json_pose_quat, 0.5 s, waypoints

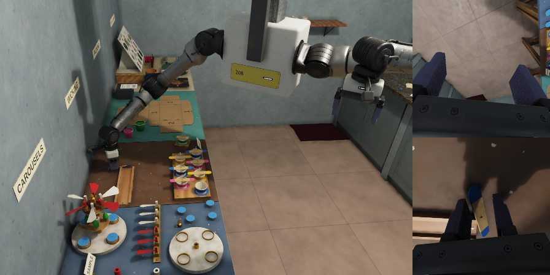R 353 -584 26, 0 0 -100, -64 -77 0, 34. L 369 402 584, 0 0 -100, 0 -100 0, 94. Base. Camera 1298 408 1000, -76 -39 -53, -47 88 3
{"right": {"position": [0.353, -0.584, 0.026], "rotation": [0.001, -0.940, 0.342, -0.001], "gripper": 0.034}, "left": {"position": [0.369, 0.402, 0.584], "rotation": [0.000, -1.000, 0.000, 0.000], "gripper": 0.094}, "base": [0.000, 0.000, 0.000]}

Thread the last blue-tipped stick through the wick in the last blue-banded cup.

{"right": {"position": [0.344, -0.595, 0.015]}}
